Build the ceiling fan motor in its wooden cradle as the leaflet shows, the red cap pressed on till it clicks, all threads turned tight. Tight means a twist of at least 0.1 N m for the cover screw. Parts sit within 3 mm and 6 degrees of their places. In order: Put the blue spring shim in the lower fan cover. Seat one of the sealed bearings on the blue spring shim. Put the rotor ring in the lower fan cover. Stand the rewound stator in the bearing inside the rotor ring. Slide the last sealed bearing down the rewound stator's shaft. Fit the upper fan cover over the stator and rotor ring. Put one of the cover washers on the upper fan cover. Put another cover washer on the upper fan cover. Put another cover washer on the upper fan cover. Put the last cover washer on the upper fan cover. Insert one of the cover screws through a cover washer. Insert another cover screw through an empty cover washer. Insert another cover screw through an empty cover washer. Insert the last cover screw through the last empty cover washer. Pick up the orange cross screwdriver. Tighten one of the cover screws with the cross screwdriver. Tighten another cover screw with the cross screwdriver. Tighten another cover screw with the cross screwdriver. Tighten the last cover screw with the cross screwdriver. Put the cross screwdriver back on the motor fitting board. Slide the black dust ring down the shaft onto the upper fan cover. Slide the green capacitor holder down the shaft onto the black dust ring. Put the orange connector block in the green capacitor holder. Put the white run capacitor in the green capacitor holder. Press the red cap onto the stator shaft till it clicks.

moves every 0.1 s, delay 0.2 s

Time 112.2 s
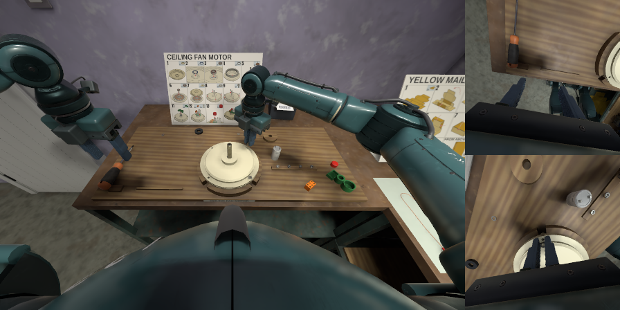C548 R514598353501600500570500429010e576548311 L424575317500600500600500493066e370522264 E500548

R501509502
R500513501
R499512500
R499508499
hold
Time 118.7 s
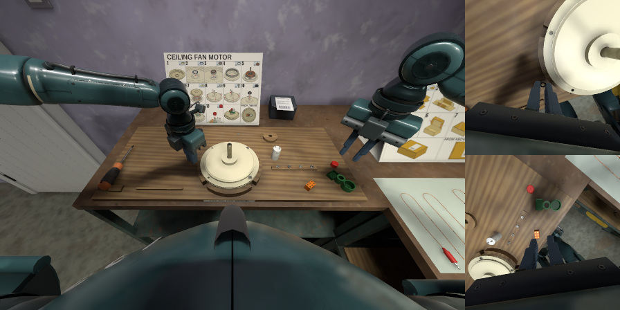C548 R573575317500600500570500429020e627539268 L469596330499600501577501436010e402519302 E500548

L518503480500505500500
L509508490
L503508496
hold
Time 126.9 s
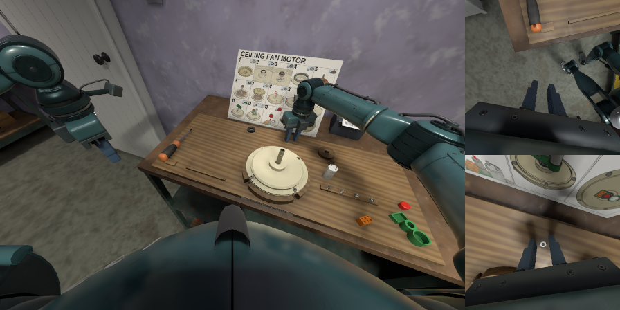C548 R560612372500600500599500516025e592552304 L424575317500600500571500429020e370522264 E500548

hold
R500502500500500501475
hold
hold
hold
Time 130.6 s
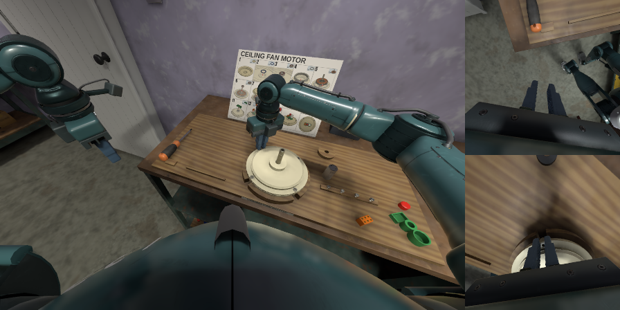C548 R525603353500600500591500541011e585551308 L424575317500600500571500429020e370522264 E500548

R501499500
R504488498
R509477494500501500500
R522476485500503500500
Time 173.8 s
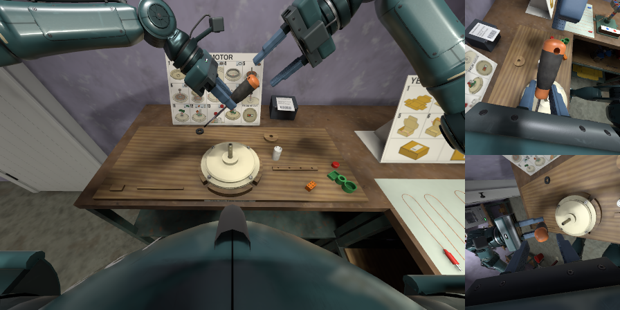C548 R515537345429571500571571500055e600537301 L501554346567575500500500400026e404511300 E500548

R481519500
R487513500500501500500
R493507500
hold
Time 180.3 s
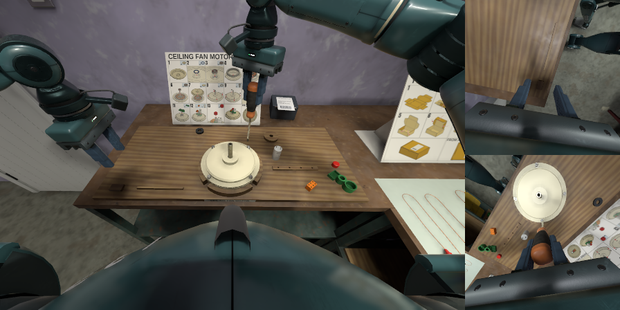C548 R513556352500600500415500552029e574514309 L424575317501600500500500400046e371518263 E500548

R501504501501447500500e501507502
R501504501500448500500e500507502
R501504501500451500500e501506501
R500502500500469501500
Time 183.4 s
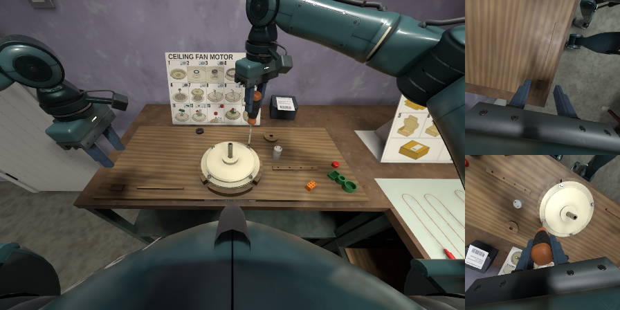C548 R514562353500600502422501437029e576520310 L424575317501600500500500400046e371518264 E500548

R500508501499559500500e500496499
R500508501499559500500e500497499
R500508501499559501500e501497499
R499508501500560500500
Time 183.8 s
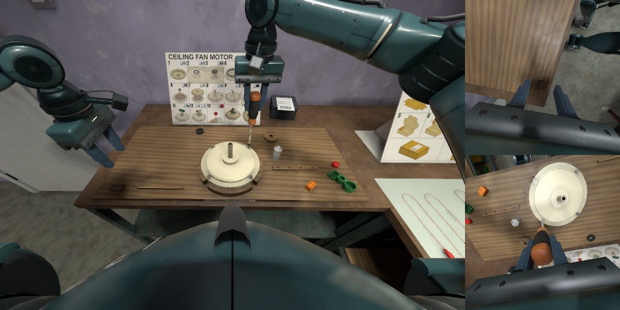C548 R514562353501600501400501508029e576518310 L424575317501600500500500400046e371519264 E500548

R499508501500560500500
R499508501500559500500
R500508502500559501500e502497499
R500508502500559501500e502495498
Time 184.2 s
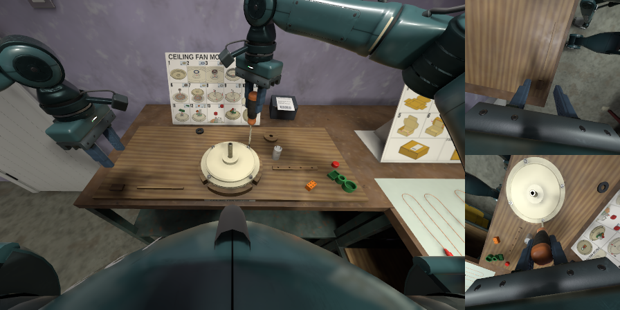C548 R514562352502600500442501581029e575516310 L424575317501600500500500400046e371518264 E500548

R500508502500559501500e502495498
R499508502500560500500
R499508501500560500500
R500508501500559500500e502496498
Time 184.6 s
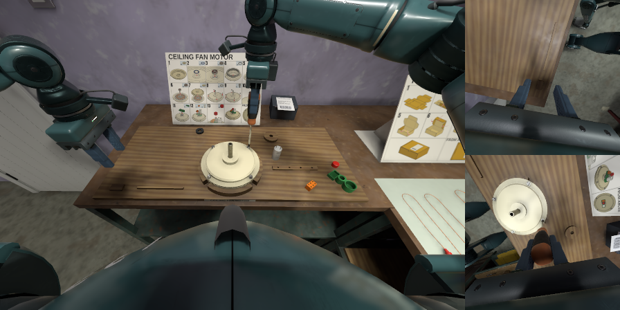C548 R514562352500600499525501597029e575514309 L424575317501600500500500400046e371519264 E500548

R500508502500559500500e502494497
R500508502500560500500e501495498
R499508502500559500500e501495498
R500508502500559500500e501495498
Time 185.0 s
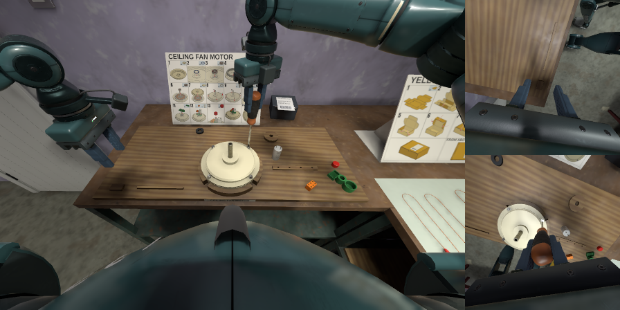C548 R514562352500600499590501543029e575511308 L424575317501600500500500400046e371518264 E500548

R500508502500559500500e501494497
R500508501500559500500e500493497
R499508501500559500500e500493497
R499508501500560500500e499493497
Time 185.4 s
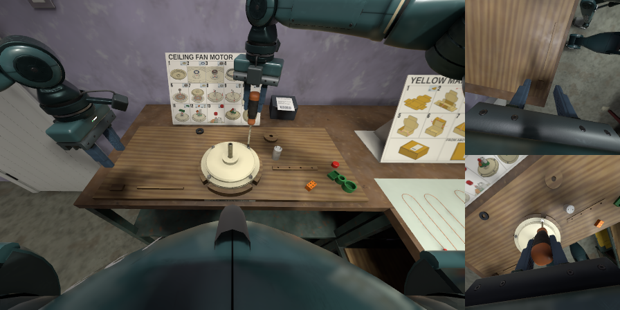C548 R514563353499600499591500458029e574508307 L424575317501600500500500400046e371519264 E500548

R499508502500560500500e498492496
R499508502500559500500e497492496
R499508501500555500500e497492497
R500508501500535501500e499495498
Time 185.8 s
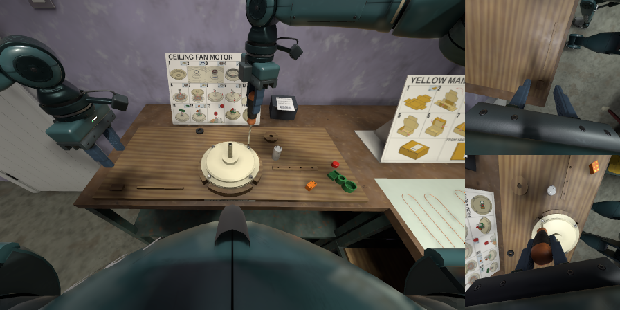C548 R514563353499600500526500403029e573504305 L424575317501600500500500400046e371519264 E500548

R500508501500513501500e501500500
hold
hold
R499501501
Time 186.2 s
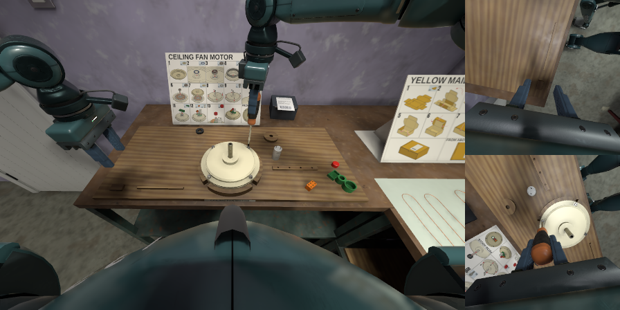C548 R514563353499600501474501403029e572501304 L424575317501600500500500400046e371519264 E500548

R499496501500496501500
R500495501501477501500
R501496500501455500500
R500499500501444500500e502508504
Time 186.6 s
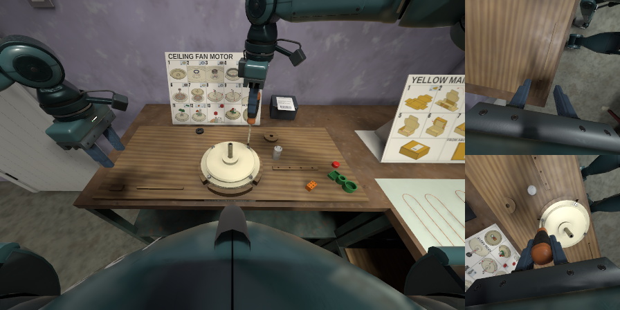C548 R514562352499600501481500402029e572501304 L424575317501600500500500400046e371518263 E500548

R500500500500442500500
R500500500501443500500
R500500500501442500500e502509504
R501500500501442500500
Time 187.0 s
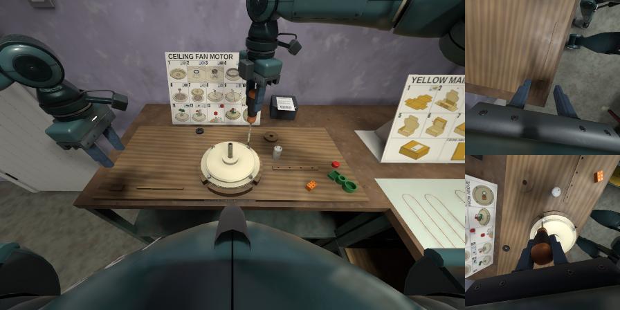C548 R514561352499600500558501419029e574504305 L424575317501600500500500400046e371518263 E500548

R500500500500442500500
R500500500500442500500e500508503
R500500500501442500500
R501500499501442500500e501506502
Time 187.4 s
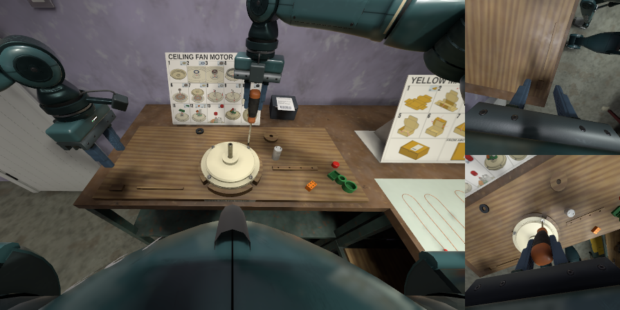C548 R514562353499600499600501491029e575509307 L424575317501600500500500400046e371518263 E500548

R501500499501442500500
R500500500501442500500
R500501500501442500500e499505502
R500500501501442500500
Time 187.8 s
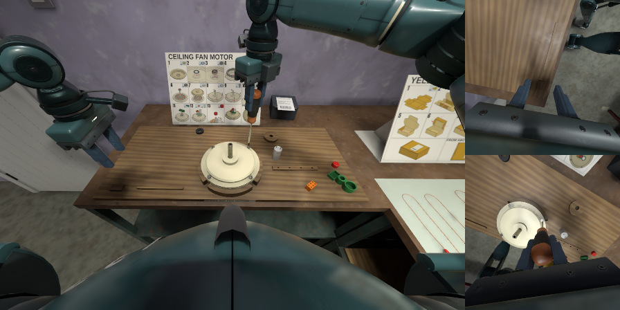C548 R514561352500600499571501570029e575512308 L424575317501600500500500400046e371518263 E500548

R500499500501442500500
R500500500500442500500e499505502
R500501500500442500500
R500500500501443500500
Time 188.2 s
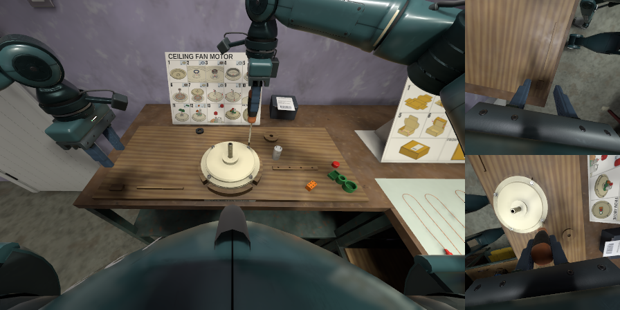C548 R514561352500600500493500600029e575515309 L424575317501600500500500400046e371518263 E500548

R500500500501442500500e502503500
R500500500501442500500
R500499500501442500500
R500500500501442500500e501505501
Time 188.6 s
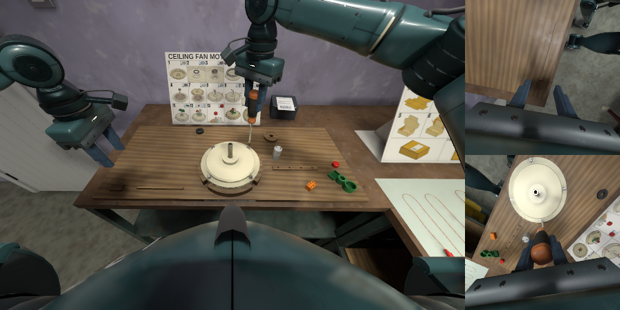C548 R514561352501600500420500560029e575517310 L424575317501600500500500400046e371518263 E500548

R500500500501442500500
R500500500501442500500
R500500500500446500500e500503501
R500500500500466500500
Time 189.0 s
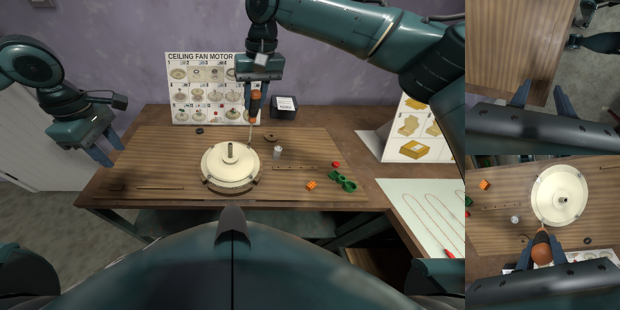C548 R514561353500600502403501478029e576519310 L424575317501600500500500400046e371518263 E500548

R500500500500488500500
R500500500500498500500
hold
R500500500500499500500
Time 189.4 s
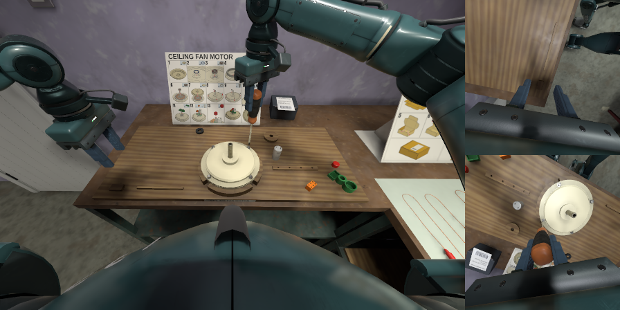C548 R514561353500600501420501440029e576520310 L424575317501600500500500400046e371518263 E500548

R500500500500493500500
R499501500500488500500
R499505500500491500500
R500509500500501500500
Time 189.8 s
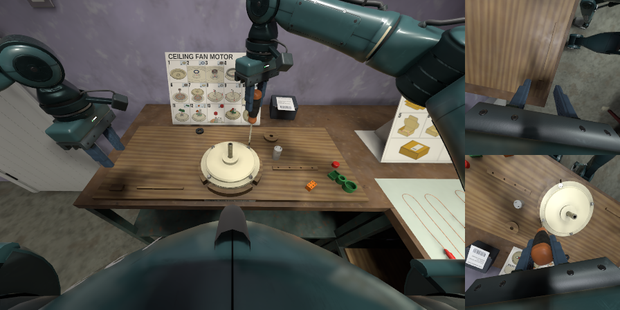C548 R514561353500600501424501435029e576520310 L424575317501600500500500400046e371518263 E500548

R500507500500524500500
R500506500499547500500e501498499
R500506501499557500500e500496499
R500506501499560500500e500497499
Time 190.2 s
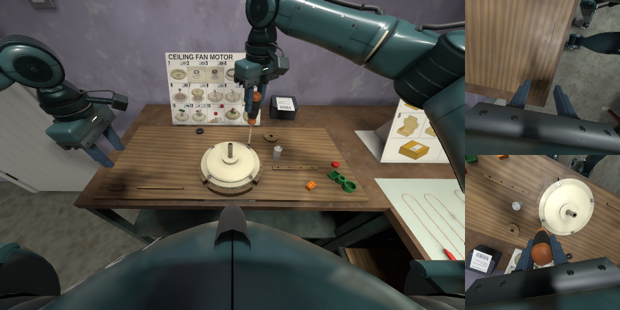C548 R514563353500600502413501450029e576521311 L424575317501600500500500400046e371519264 E500548

R500506500499560500500e499498500
R499506500499560500500e500498499
R499506501499560501500e501498499
R499506501500560501500e502498499
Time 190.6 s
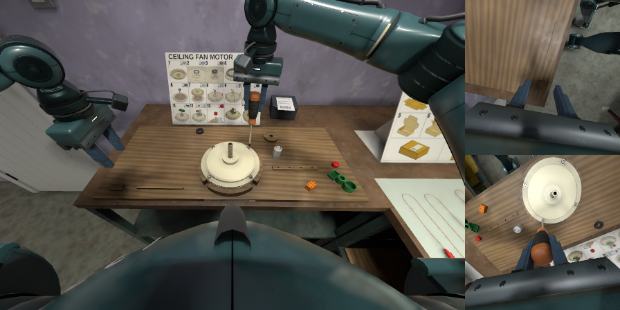C548 R514563353501600501406501534029e575519310 L424575317501600500500500400046e371518264 E500548

R499506501500560501500e502497499
R499506501500561501500e501496499
R499506502500560500500
R499506502500560500500
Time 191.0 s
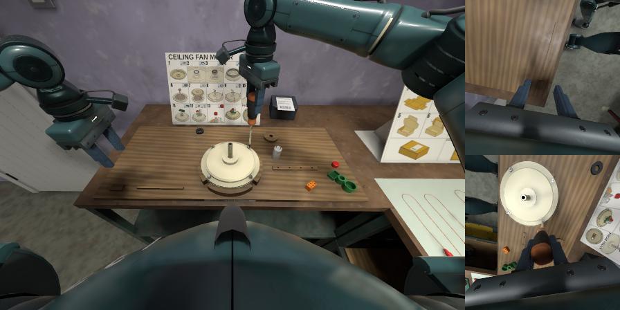C548 R515563352501600499466501594029e575517310 L424575317501600500500500400046e371518264 E500548

R499506502501560500500e503497498
R500506501501561500500e502494498
R500506502501561500500e503494497
R500506502500560500500e503495497
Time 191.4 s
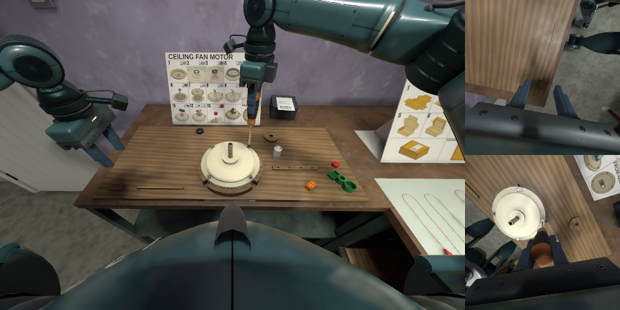C548 R514563352501600498551501586029e574515309 L424575317501600500500500400046e371519264 E500548

R500506502500560500500e502495498
R500506502500560500500e502495498
R500506502500560500500e502494497
R500506501500560500500e501494497
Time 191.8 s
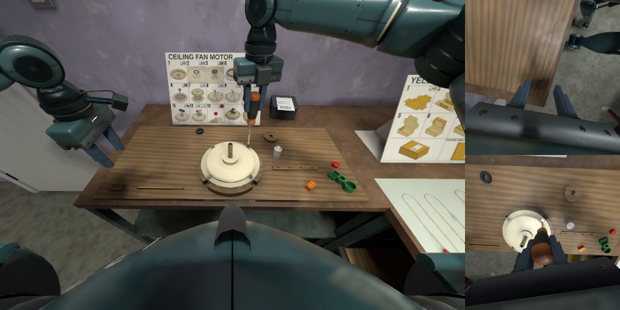C548 R514563352499600498599501515029e574512308 L424575317501600500500500400046e371519264 E500548

R500506501500561499500e500493497
R500506501500560499500e500493497
R500506501500560500500e499492497
R500506501500560500500e499491496
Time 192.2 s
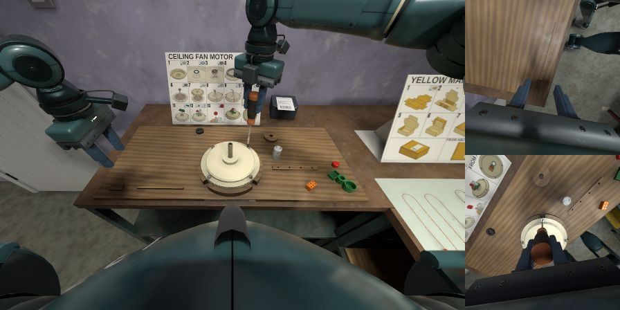C548 R514563353499600499574500433029e574508307 L424575317501600500500500400046e371519264 E500548

R500506501499560500500e497491497
R499505501499556500500e496491497
R499500500500536500500
R499495500500510500500
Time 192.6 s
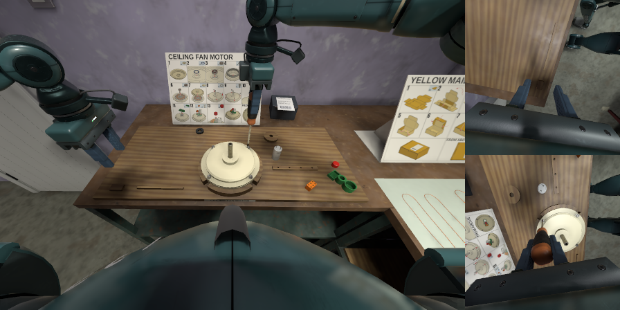C548 R514563353499600500497500400029e573504305 L424575317501600500500500400046e371519264 E500548

R500494500500479501500
R501497500500454500500
R501500500501444500500e503509504
R500500500501442500500
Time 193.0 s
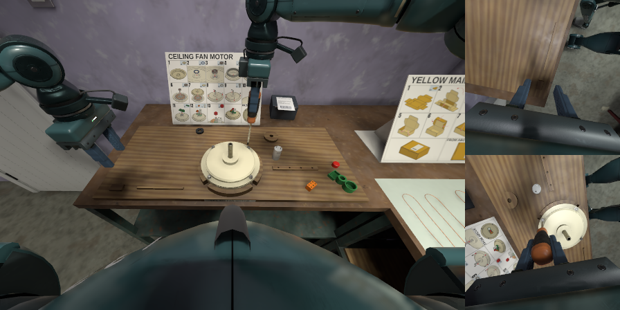C548 R514561352499600500500500400029e573503305 L424575317501600500500500400046e371518263 E500548

R500499500501441500500
R500500500500441500500e501509503
R500500500500441500500
R500500500501441500500e501507503
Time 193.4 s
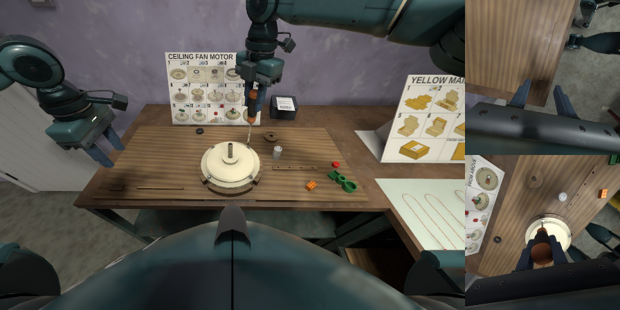C548 R514561352499600500577501436029e574507306 L424575317501600500500500400046e371518263 E500548

R501500500501441501500
R501500500500441500500
R500501500500441500500e499506502
R499500500501441500500
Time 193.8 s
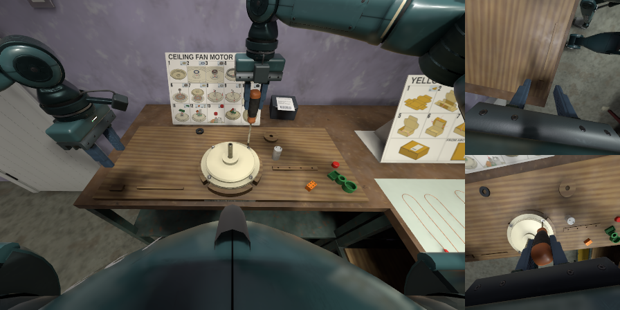C548 R514562352499600499598501518029e575511308 L424575317501600500500500400046e371518263 E500548

R500499500501441500500
R501500500501441500500e500506502
R500500500501441500500
R500500500501441500500e500504501
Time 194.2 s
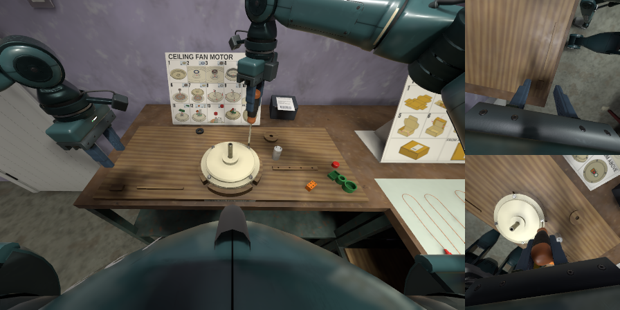C548 R514561352500600499549501587029e575514309 L424575317501600500500500400046e371518263 E500548

R500500500500441500500
R500500500500441500500
R500500500501441500500e501504501
R501500500501441500500
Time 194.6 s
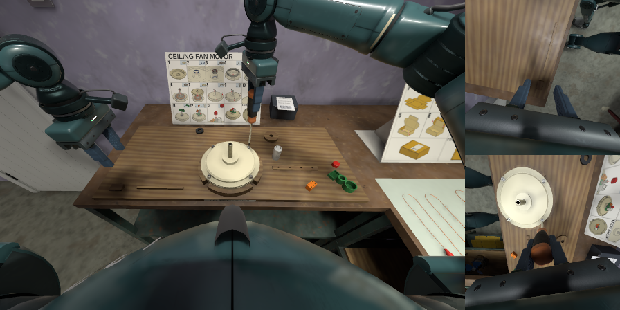C548 R514561353501600500464501593029e575516309 L424575317501600500500500400046e371518263 E500548

R501499500501441501500
R500500500500441501500e501504501
R500500501501441500500
R499500500501441500500
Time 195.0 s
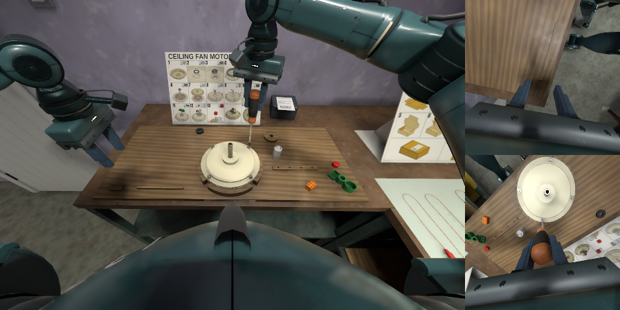C548 R514561352500600501405500532029e575519310 L424575317501600500500500400046e371518263 E500548

R499500500501441500500e500503501
R500500500500445500500
R500499500500465500500
R500500500500487500500
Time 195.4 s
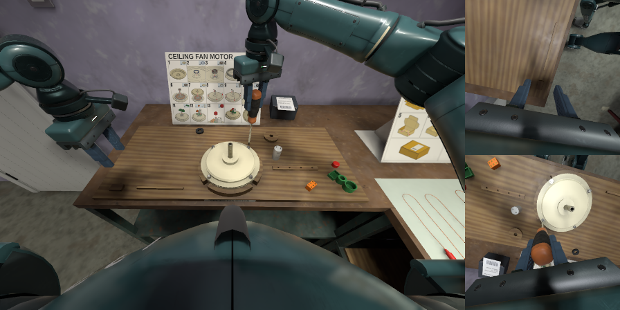C548 R514561353500600501415501448029e575520310 L424575317501600500500500400046e371518263 E500548

hold
hold
R500501499
R500503499
R500506499
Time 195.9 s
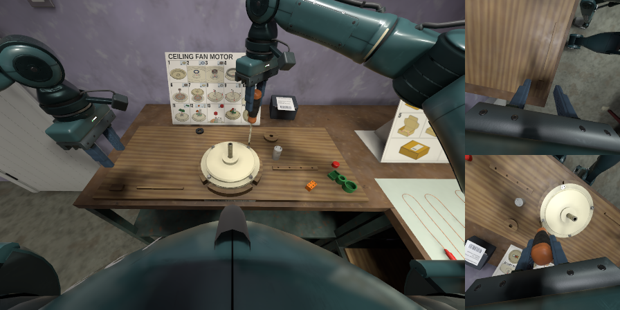C548 R514561353500600501427500431029e575521311 L424575317501600500500500400046e371518263 E500548

R500509500500504500500
R500507500500524500500e501500500
R500507500499546500500e501498499
R500507501499557500500e499498500
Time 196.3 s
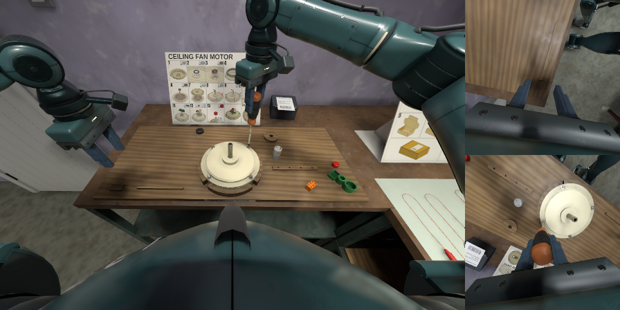C548 R514563352500600501426501433029e576522311 L424575317501600500500500400046e371518264 E500548

R500507501499560500500e501499499
R500507501499560500500e500499500
R500507501499560500500e501499499
R499507501499560500500e500498499
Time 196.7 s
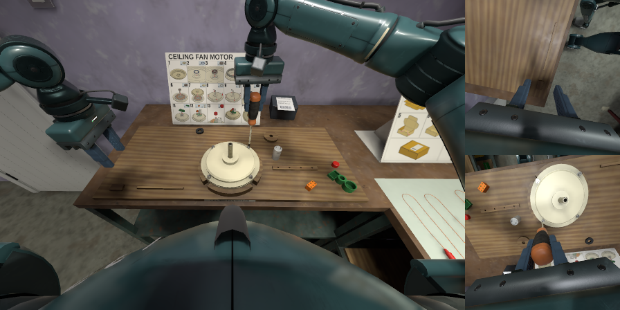C548 R514563352501600501400501502029e576520311 L424575317501600500500500400046e371518264 E500548

R499507501500560500500e499498500
R499507501500560500500e501498499
R500507501500560500500e502498499
R500507501500560500500e502498499
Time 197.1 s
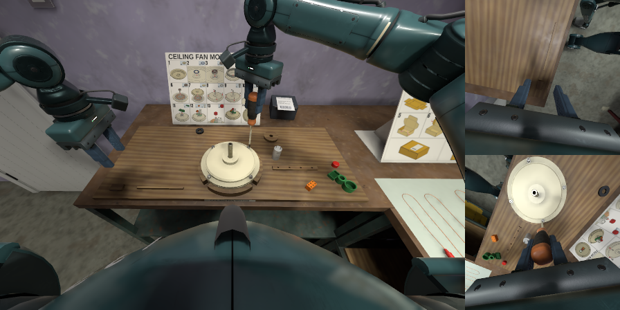C548 R514563352501600500438501578029e575518310 L424575317501600500500500400046e371519264 E500548

R500507501500560500500e502498499
R500507501500560500500e501497499
R500507502500560500500e502497498
R500507502500560500500e502497498
